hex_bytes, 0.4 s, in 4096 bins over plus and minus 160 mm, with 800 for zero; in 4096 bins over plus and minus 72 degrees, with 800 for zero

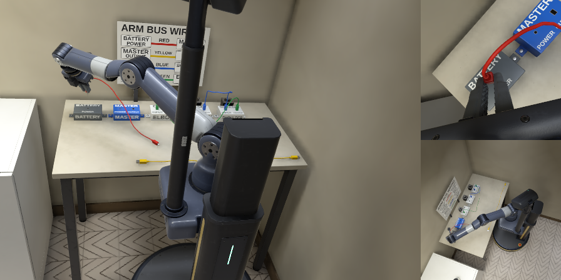R -430 764 1399, 18 86 48, 94 0 -34, 12. Base. Camera 911, 8 56 82, 99 -15 0

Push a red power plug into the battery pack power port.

6EF7D9A6480782F7E7FF4800800800
